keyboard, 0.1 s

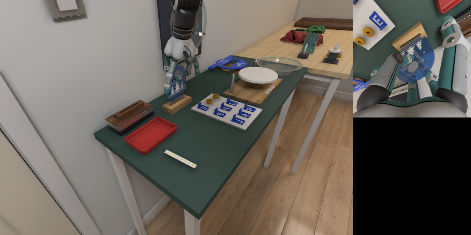R -14 272 640, -15 98 14, -75 -21 62, 2, tips 0 -6 145, 88 -29 145, 6 9 148, -6 8 148, -88 -29 145. Camera 398, -3 57 82, 100 5 0

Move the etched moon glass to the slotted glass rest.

> f2 z3
